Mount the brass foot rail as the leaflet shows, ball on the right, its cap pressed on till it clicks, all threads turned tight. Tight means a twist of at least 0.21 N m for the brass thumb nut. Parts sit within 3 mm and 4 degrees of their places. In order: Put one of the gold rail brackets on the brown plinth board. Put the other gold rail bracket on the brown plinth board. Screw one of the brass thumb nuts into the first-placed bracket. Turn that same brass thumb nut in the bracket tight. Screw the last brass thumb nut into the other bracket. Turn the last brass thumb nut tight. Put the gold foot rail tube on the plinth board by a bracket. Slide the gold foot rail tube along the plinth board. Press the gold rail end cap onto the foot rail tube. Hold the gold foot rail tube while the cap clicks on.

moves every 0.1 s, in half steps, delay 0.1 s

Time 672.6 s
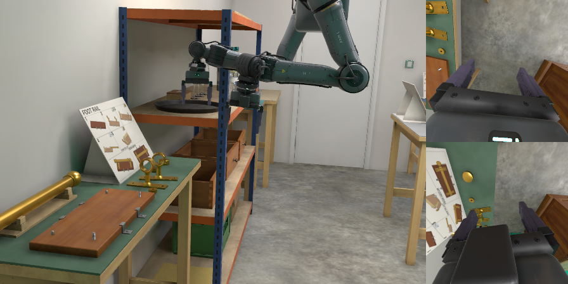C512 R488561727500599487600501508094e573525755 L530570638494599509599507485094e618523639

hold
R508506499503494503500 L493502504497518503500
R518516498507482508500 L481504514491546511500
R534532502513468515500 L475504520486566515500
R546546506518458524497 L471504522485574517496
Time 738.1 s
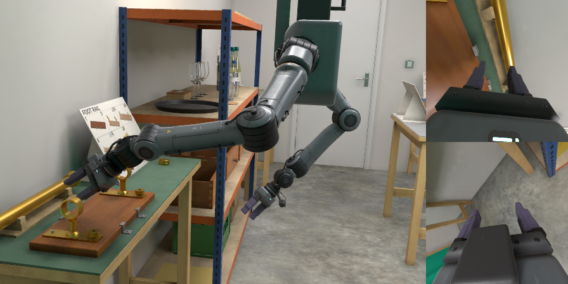C512 R545677721432572487546555570079e645572735 L402606573422561512450427546049e529552544

L456502554524478484500
L458500553524480484500
L460500553524480482500
L466502544520482485500
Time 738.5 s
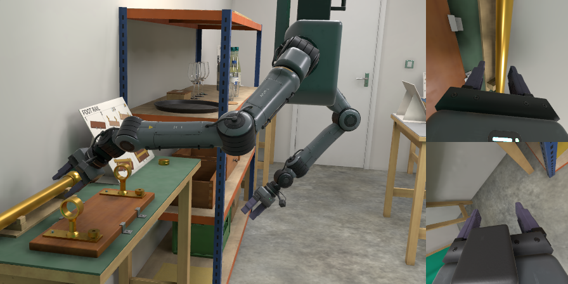C512 R545677721432572487546555570079e645572735 L394606583427567512437427526052e520556554

L473500534515486489500
L486500517
hold
L502502499500500500500
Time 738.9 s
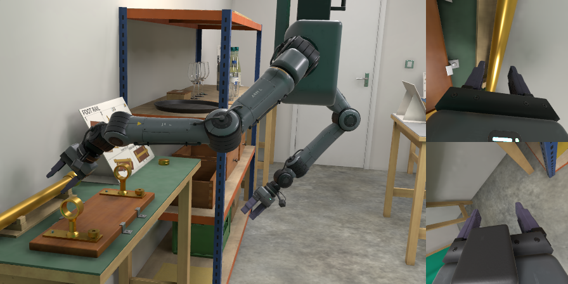C512 R545677721432572487546555570079e645572735 L389606589431571513430429513052e512557563

hold
L498502501
L485514500
L472530505
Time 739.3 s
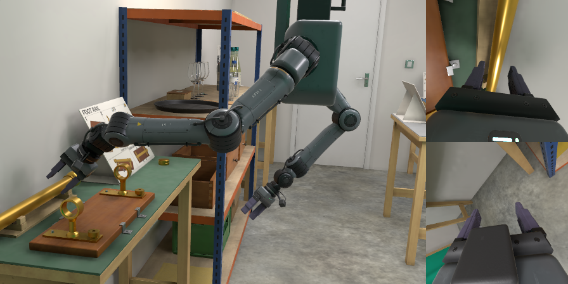C512 R545677721432572487546555570079e645572735 L388608589431571513430429513052e511557564

L463540508
L461542508500500500474
L468532506
L478520505
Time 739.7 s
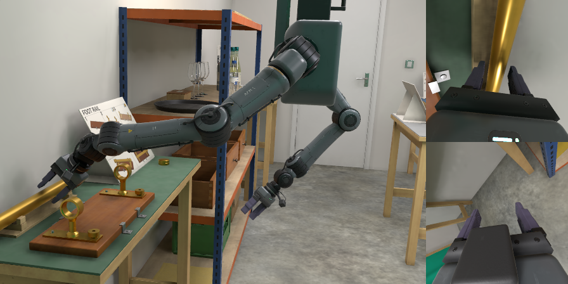C512 R545677721432572487546555570079e645572735 L380616591431571514430430513052e503554574

L490510501
L498504501
hold
hold
hold
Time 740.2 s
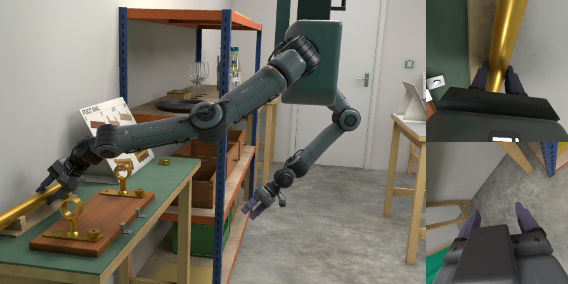C512 R545677721432572487546555570079e645572735 L379617591431571513430429513037e501553576

hold
L502484499501500502500
L504466501
L512438498499500504500
L527418498500500506500
L552418498500502506500
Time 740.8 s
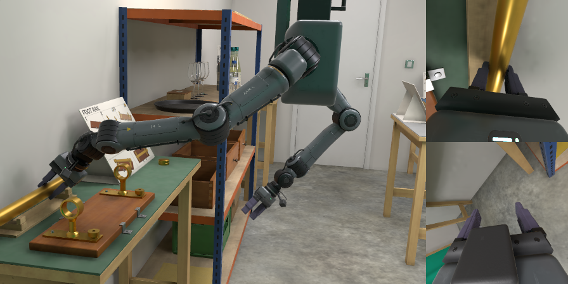C512 R545677721432572487546555570079e645572735 L382609591430570513431429513037e507555568

L570422501500502506500
L580426508502502508500
L580430515502502508500
L571444526500502506500
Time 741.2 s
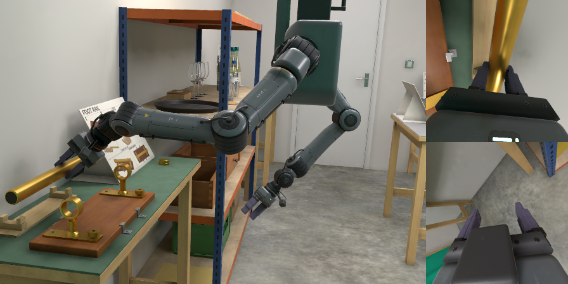C512 R545677721432572487546555570079e645572735 L395595592427567514434426512037e518557557

L558458543500502506500
L542476560501502508500e523518499
L530492576502502508500
L531498591502502508500
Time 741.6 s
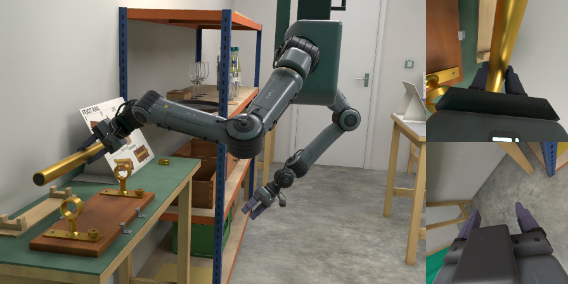C512 R545677721432572487546555570079e645572735 L409587603424563514438423512037e526560553

L533498599
L538498601502502506500
L541498602502502508500
L544498599500502506500
